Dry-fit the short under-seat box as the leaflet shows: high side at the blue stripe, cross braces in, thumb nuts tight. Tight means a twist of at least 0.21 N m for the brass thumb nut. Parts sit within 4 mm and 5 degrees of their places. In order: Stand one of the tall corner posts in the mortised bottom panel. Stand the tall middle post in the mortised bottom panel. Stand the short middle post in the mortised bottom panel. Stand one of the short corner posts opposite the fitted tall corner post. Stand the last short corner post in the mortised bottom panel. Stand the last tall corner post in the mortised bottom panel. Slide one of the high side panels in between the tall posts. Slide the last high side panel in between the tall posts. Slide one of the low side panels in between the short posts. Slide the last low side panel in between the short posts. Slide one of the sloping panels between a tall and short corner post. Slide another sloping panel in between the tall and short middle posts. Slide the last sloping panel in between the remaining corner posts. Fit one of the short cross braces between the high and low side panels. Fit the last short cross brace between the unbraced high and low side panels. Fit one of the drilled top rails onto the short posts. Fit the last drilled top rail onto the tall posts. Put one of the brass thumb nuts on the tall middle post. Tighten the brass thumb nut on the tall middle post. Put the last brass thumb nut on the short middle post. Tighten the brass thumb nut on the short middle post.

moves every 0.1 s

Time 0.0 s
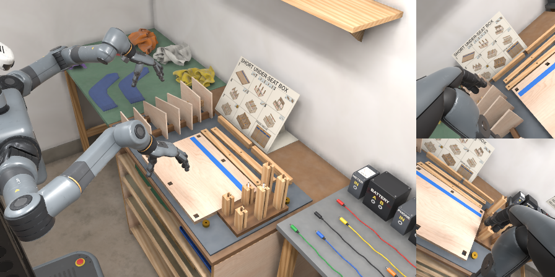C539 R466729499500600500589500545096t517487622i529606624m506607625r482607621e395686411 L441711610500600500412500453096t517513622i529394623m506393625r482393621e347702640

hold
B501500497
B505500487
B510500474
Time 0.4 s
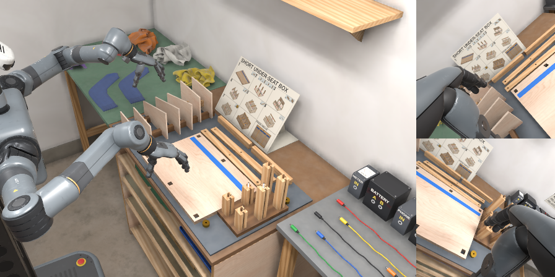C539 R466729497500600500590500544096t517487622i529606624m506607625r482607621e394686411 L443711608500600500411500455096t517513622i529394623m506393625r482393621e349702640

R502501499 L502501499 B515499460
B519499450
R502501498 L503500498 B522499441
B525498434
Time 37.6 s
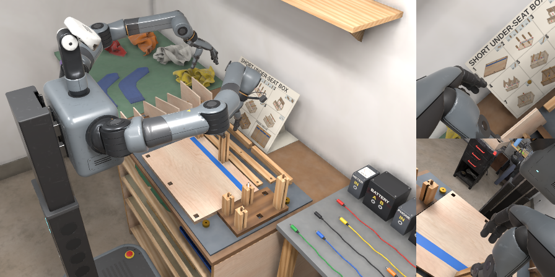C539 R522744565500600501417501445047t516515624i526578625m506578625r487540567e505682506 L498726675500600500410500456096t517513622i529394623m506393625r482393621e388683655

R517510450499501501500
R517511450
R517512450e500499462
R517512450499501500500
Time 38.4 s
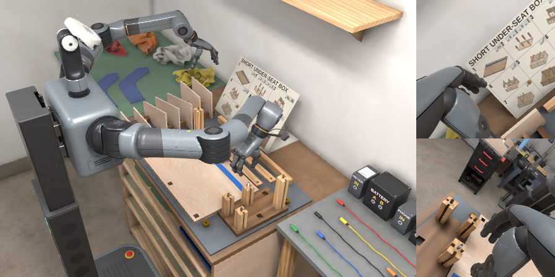C539 R536755523499600500416499446047t516515624i526578625m506578625r487540567e504684475 L498726674500600500410500456096t517513622i529394623m506393625r482393621e388684655

R508518476e498501491
R504518488e500505497
R501516496e501508500
R500511499
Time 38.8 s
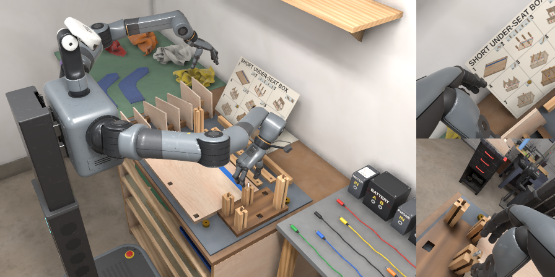C539 R538762519499600499415499447047t516515624i526578625m506578625r487540567e504685472 L498726675500600500410500456096t517513622i529394623m506393625r482393621e388683655

R500505500
hold
hold
R500503500
R500507500
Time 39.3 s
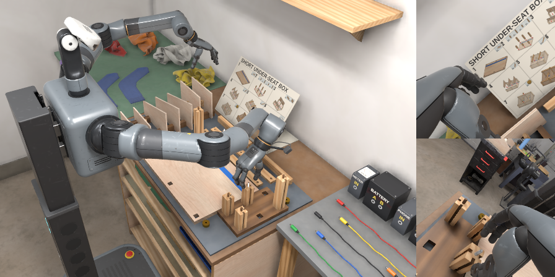C539 R538763519500600499415499447047t516515624i526578625m506578625r487540567e504686472 L498726675500600501410500455096t517513622i529394623m506393625r482393621e388683655

R500515500
R500520500
R500522500
R500521499
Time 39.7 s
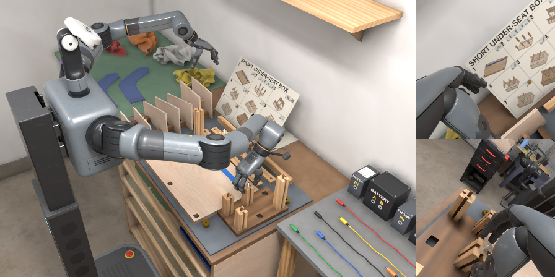C539 R538771519499600499415499447047t516515624i526578625m506578625r487540567e505690474 L498726675500600501410500456096t517513622i529394623m506393625r482393621e388683655

R500516500
R500510500
R500505500
hold
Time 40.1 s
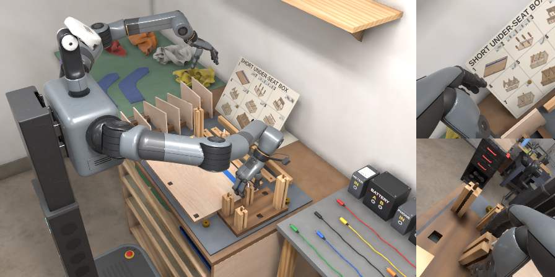C539 R538776519499600499415499447047t516515624i526578625m506578625r487540567e505693475 L498726675500600501410500456096t517513622i529394623m506393625r482393621e388683655

hold
hold
Rt500505500i500495500m500495500
hold
Rt500505500i500495500m500495500
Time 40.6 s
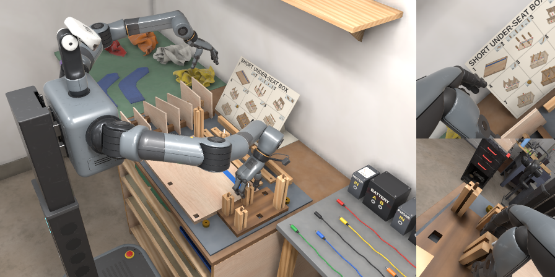C539 R538776519500600499415499447039t516519624i526574625m506574625r487540567e505693475 L498726675500600501410500456096t517513622i529394623m506393625r482393621e388683655

Rt500504500i500495500m500495500
Rt500504500i500495500m500495500
Rt500504500i500495500m500495500
Rt500504500i500495500m500495500
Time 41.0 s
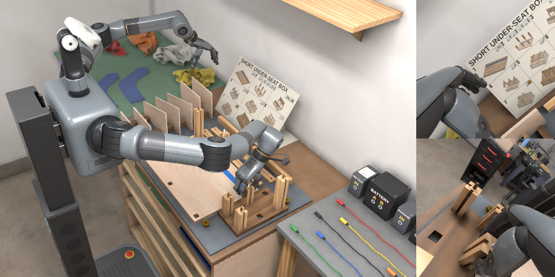C539 R538776519500600499415499447030t516522624i525568625m506569625r487540567e505693475 L498726675500600501410500456096t517513622i529394623m506393625r482393621e388683655

Rt501500500i500498500m500494500
Rt501512498i500495499m500495498r500500499
Rt502525493i499489497m500490495r500500497
Rt503535487i499485495m500486493
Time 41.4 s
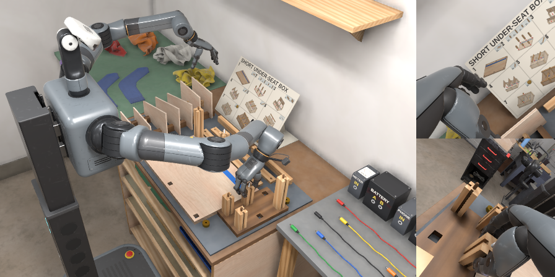C539 R538776519500600499415499447026t516525623i525567625m506567624r487540565e505693475 L498726675500600501410500456096t517513622i529394623m506393625r482393621e388683655

Rt503532488i499484495r500500497
Rt504533488i499482494m500483493r500500497
R500499500t504532488r500500497
R500497500r500500497
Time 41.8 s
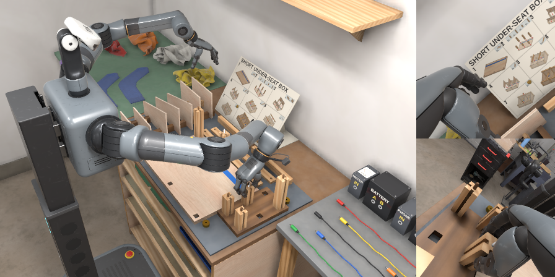C539 R538776519500600499415499447025t516525623i525567625m506567624r487540561e505693475 L498726675500600501410500456096t517513622i529394623m506393625r482393621e388683655

R500494500
R499488500r500500497
R498480500e500489497
R491477503e498485494
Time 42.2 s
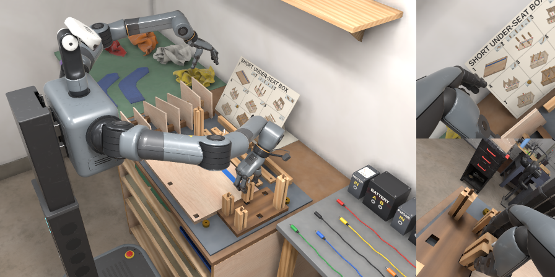C539 R537770519500600499415499447025t516525623i525567625m506567624r487540558e505690474 L498726675500600501410500456096t517513622i529394623m506393625r482393621e388683655

R477479508t505532488r500501499
R464484512
R455490515500500501500
R450495516r500501499
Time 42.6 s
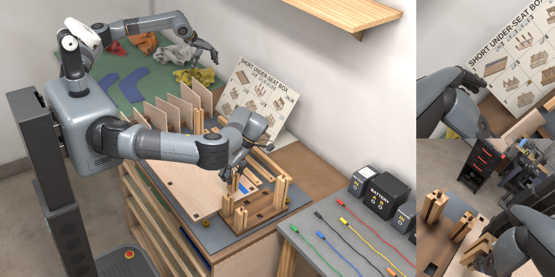C539 R521764524500600499415499447025t516525623i525567625m506567624r487541558e503685469 L498726675500600500410500456096t517513622i529394623m506393625r482393621e388683655

R448498517e498494496
R448498518e500494502
R447498518
R447498518
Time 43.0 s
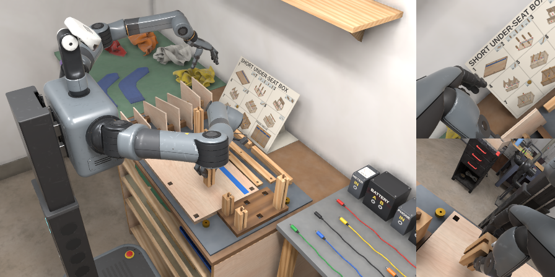C539 R499763532500600499416499447025t516525623i525567625m506567624r487542557e503683469 L498726675500600500410500455096t517513622i529394623m506393625r482393621e388683655

R446498518
R448498518
R448499518e505502517
R450500517e505502521
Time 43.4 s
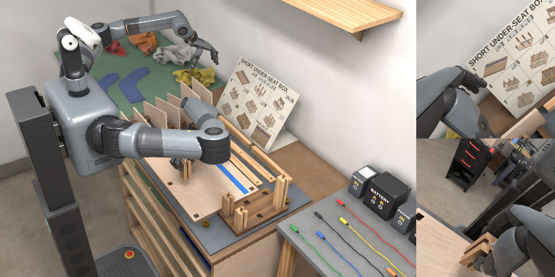C539 R476762540500600499416499447025t516525623i525567625m506567624r487542557e504684474 L498726675500600501410500456096t517513622i529394623m506393625r482393621e388683655

R455503515e504503523
R465508511
R478514507
R490516503
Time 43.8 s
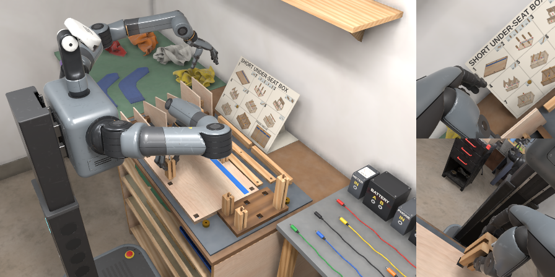C539 R463767544500600499415499447025t516525623i525567625m506567624r487542557e506686482 L498726675500600500410500455096t517513622i529394623m506393625r482393621e388684655

R497514501
R500508500
R500503500
hold
hold
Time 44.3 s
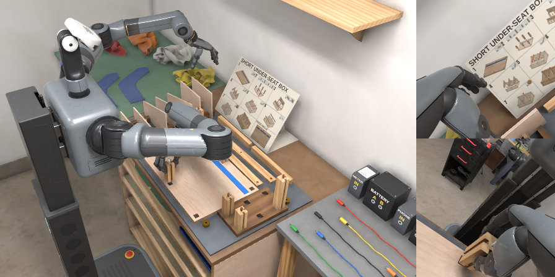C539 R463770544499600499415499447025t516525623i525567625m506567624r487542557e506689483 L498726675500600500410500456096t517513622i529394623m506393625r482393621e388684655

hold
R499503499499499498500
R498506499499499497500
R499507500499500498500
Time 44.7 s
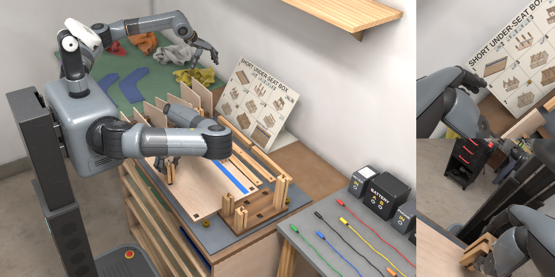C539 R462771544502600498416500446025t516525623i525567625m506567624r487542557e506689484 L498726675500600501410500456096t517513622i529394623m506393625r482393621e388684655

R499507500
R500507500
R500508499
R500508499
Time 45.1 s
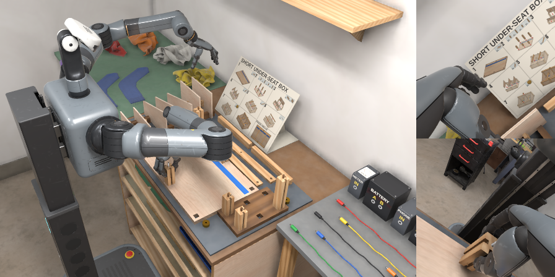C539 R462775544502600498416500446025t516525623i525567625m506567624r487542557e507691485 L498726675500600501410500456096t517513622i529394623m506393625r482393621e388684655

R500507500
R500505500
hold
hold
Rt502517495i499491497m500491497
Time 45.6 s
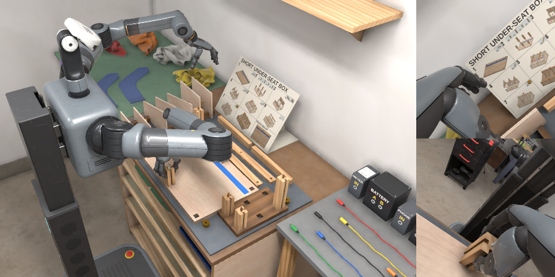C539 R462776544502600498416500446026t516525623i525567624m506567624r487542557e507692485 L498726675500600501410500456096t517513622i529394623m506393625r482393621e388684655

Rt500501500i500500501m500499500
R500500500t500499500i500501500m500501500
Rt500499500i500502500m500502500
Rt500499500i500502500m500502500
Rt500498500i500503500m500503500
Rt500492500i501508500m500509500r500499504
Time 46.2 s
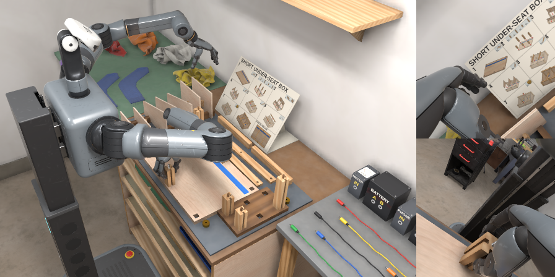C539 R462776544502600498416500446033t516522623i526571625m506571625r487542557e507692485 L498726675500600500410500456096t517513622i529394623m506393625r482393621e388684655

Rt501492500i501508500r500498506
Rt501494500r500499507
Rt501498500m500502500r500499506
Rr500500504
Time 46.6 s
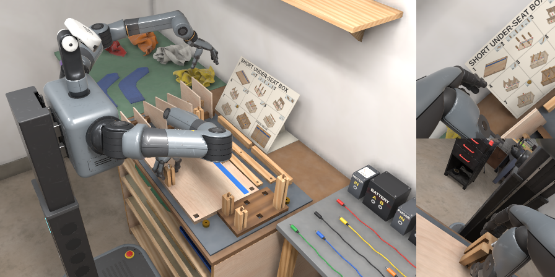C539 R462776544502600498416500446047t517515623i526578625m506578625r487540565e507692485 L498726675500600501410500456096t517513622i529394623m506393625r482393621e388684655

hold
Rr500500501
hold
R500498500
R500494500
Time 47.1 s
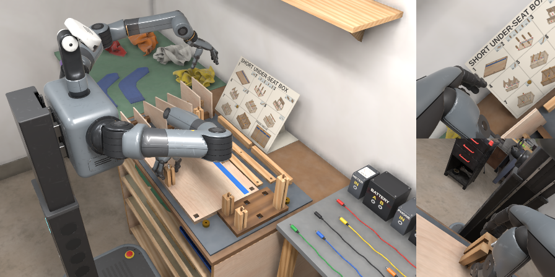C539 R462776544502600498416500446047t517515623i526578625m506578625r487540566e507692485 L498726675500600500410500456096t517513622i529394623m506393625r482393621e388684655

R500488500
R500480500
R500474500e499482497
R500469500e498481497
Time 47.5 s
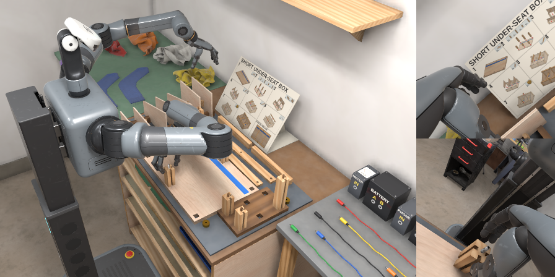C539 R463766544502600498416501446047t517515624i526578625m506578625r487540566e506688484 L498726675500600501410500456096t517513622i529394623m506393625r482393621e388684655

R507471495
R520476487
R532483479500500501500
R540491473
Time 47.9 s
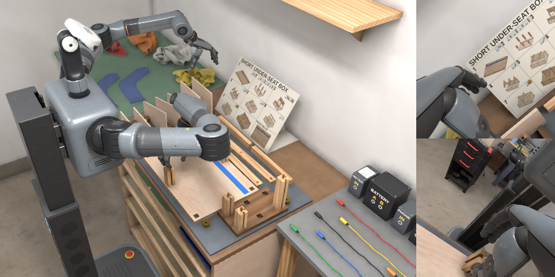C539 R472757538501600498416500446047t517515624i526578625m506578625r487540566e504682475 L498726675500600500410500455096t517513622i529394623m506393625r482393621e388684655

R544496470e490492468
R546498470500500500500e489492471
R547498470500500500500e489494475
R547499469500500501500e489497477
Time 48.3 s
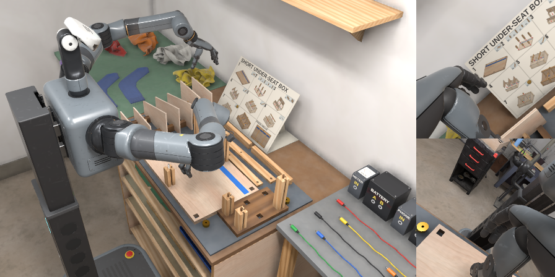C539 R492756525500600499416500446047t517515624i526578625m506578625r487540566e499679461 L498726675500600500410500456096t517513622i529394623m506393625r482393621e388683655

R547499469e490497481
R547499469
R545501471
R540504474500500500500
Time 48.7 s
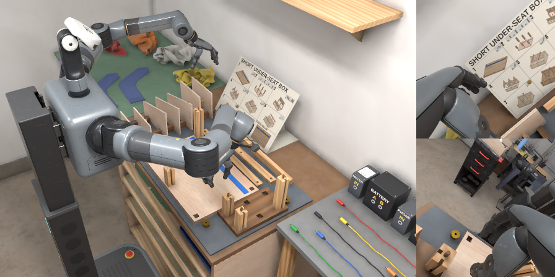C539 R511756512499600500415499447047t517515624i526578625m506578625r487540566e496678455 L498726674500600501410500456096t517513622i529394623m506393625r482393621e388684655

R531509479
R519515487
R509517494
R504513498
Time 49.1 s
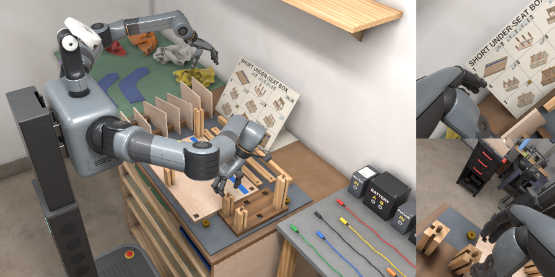C539 R519762507499600500415499447047t517515624i526578625m506578625r487540566e496681454 L498726674500600501410500456096t517513622i529394623m506393625r482393621e388684655

R500508500
hold
hold
R500500500
hold
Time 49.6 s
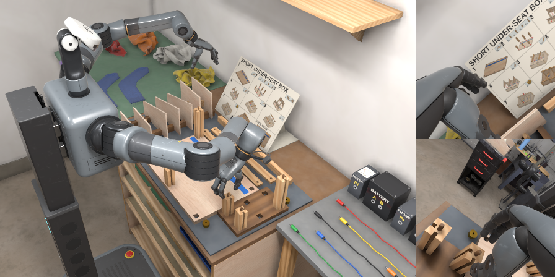C539 R519763507499600500415499447047t517515624i526578625m506578625r487540566e496681455 L498726675500600501410500455096t517513622i529394623m506393625r482393621e388684655

R500502500
R500505500
R500510500
R500517500
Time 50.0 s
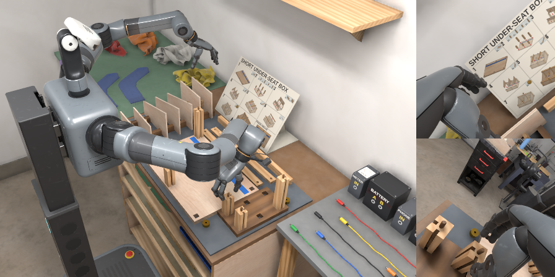C539 R519766507499600500415499447047t517515624i526578625m506578625r487540566e497682455 L498726675500600501410500456096t517513622i529394623m506393625r482393621e388684655

R500521500e504505506
R501522500
R500518500
R500512499
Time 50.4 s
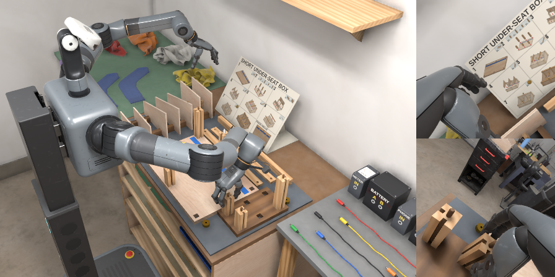C539 R519775507499600500415499447047t517515624i526578625m506578625r487540566e498685457 L498726675500600501410500456096t517513622i529394623m506393625r482393621e388683655

R500506499
hold
hold
hold
R500500501t500505500i499494500m500495500
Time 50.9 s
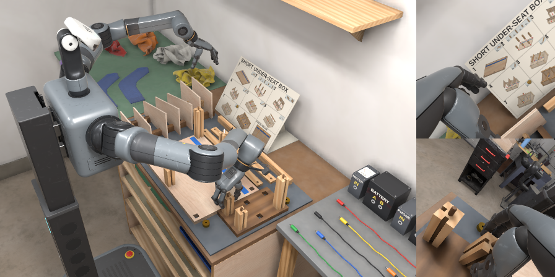C539 R519776506499600500415499447047t517515624i526578625m506578625r487540566e498686458 L498726675500600501410500456096t517513622i529394623m506393625r482393621e388683655

hold
Rt500505500i499494500m500495500
Rt500504500i499493500m500495500
Rt500504500i499493500m500495500
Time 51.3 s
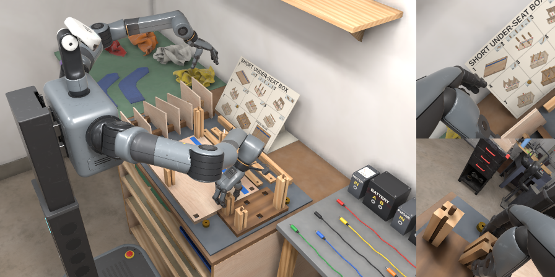C539 R519776507499600500415499447033t517521624i526569625m506571625r487540566e499686458 L498726675500600501410500456096t517513622i529394623m506393625r482393621e388683655

Rt500504500i499493500m500495500
Rt500504500m500495500
Rt500499500i500499499m500495500
Ri500499499m500497500
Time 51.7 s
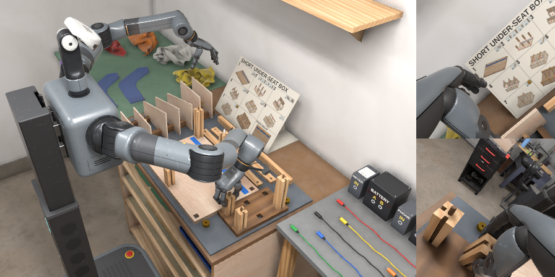C539 R519776507499600500415499447030t517521624i525567625m506566625r487540566e499686458 L498726675500600501410500456096t517513622i529394623m506393625r482393621e388683655

Rt501513497i499490497m500495497r500500499
Rt502528492i499485496m500491495r500500497
Rt503537487i498481494m500486493
Rt504535488r500500497
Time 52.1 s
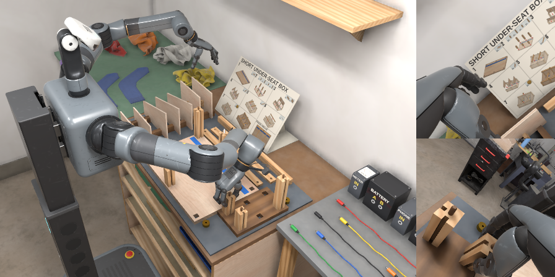C539 R519776507499600500415499447026t516524623i525565625m506566624r487540564e499686458 L498726675500600501410500456096t517513622i529394623m506393625r482393621e388683655

Rr500500497
R500497500
R500494500t505533488r500500497
R499487500
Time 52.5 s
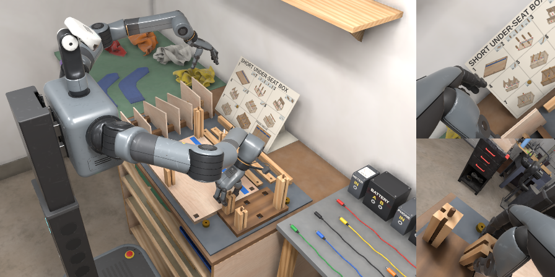C539 R519774507499600500415499447025t516524623i525565625m506566624r487540560e498686457 L498726675500600501410500456096t517513622i529394623m506393625r482393621e388683655

R499479500r500501497
R499470500
R499462501
R494457506i498481493r500501498
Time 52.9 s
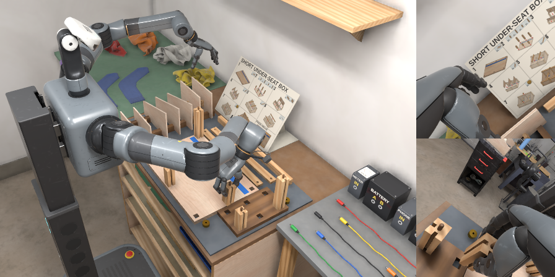C539 R519760507500600500415500447025t516524623i525565625m506566624r487541558e496681455 L498726675500600500410500456096t517513622i529394623m506393625r482393621e388683655

R486455514
R476463523e500486506
R467477532
R461490537499500501500
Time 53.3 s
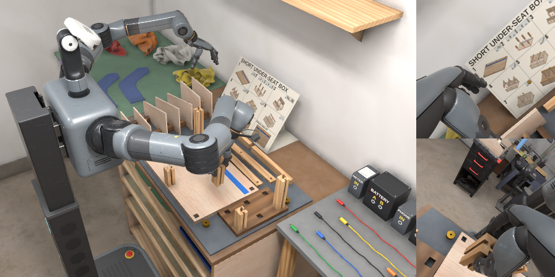C539 R507747518500600499416500446025t516524623i525565625m506566624r487542556e495675456 L498726674500600501410500456096t517513622i529394623m506393625r482393621e388684655

R459497539
R459500539
R458501540e512500528
R458500540e512500533
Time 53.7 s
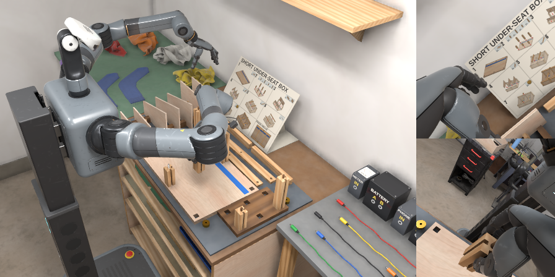C539 R489747535500600499416499446025t516524623i525565625m506566624r487542556e501676466 L498726674500600501410500456096t517513622i529394623m506393625r482393621e388684655

R458500540e511502536
R459501540e510505539
R458501540e508505541
R459500540e505504544
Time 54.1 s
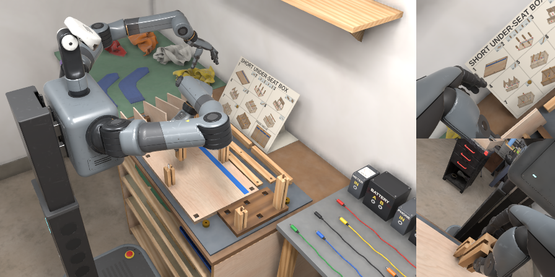C539 R472747552500600498416499446025t516524623i525565625m506565624r487542556e505677483 L498726675500600501410500455096t517513622i529394623m506393625r482393621e388683655

R458500540t506533488m500486495r500501500e502504546
R459500540e498504549
R458501540e495504548
R458502540e491505549
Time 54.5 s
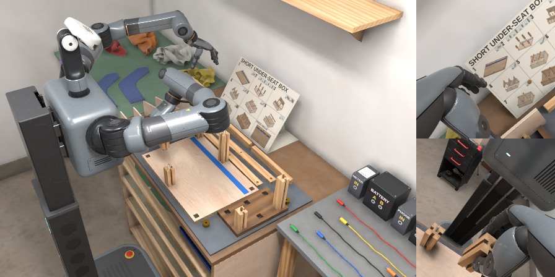C539 R454747569500600498416499446025t517524623i525565625m506565624r486543556e505679504 L498726675500600501410500455096t517513622i529394623m506393625r482393621e388684655

R459502540e487506550
R461508537e485509546
R465517534e483511542
R474528525
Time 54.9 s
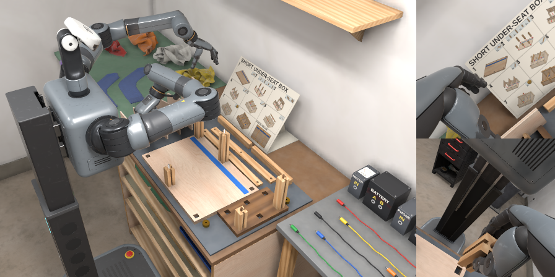C539 R438751584500600498416499446025t517524623i525565625m506565624r486543556e498682524 L498726675500600501410500455096t517513622i529394623m506393625r482393621e388684655

R486537514
R495540506
R499534501e498516506
R500524500501500500500e499509503
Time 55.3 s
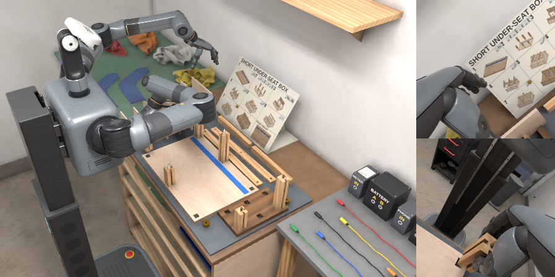C539 R436767586499600499416498446025t517524623i525565625m506565624r486543556e496690530 L498726675500600501410500456096t517513622i529394623m506393625r482393621e388684655

R500516500e499505502
R500509500e499504501
hold
hold
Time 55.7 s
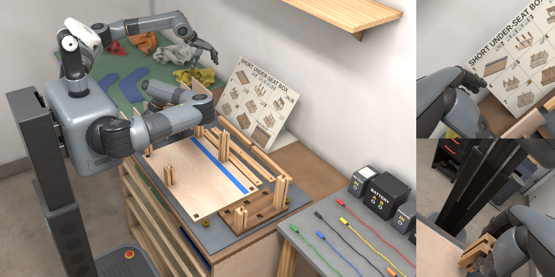C539 R436770586499600499416499446025t517524623i525565625m506565624r486543556e495692531 L498726675500600500410500456096t517513622i529394623m506393625r482393621e388684655

hold
R500500500
hold
R498502499499499500500
R497504498499498499500
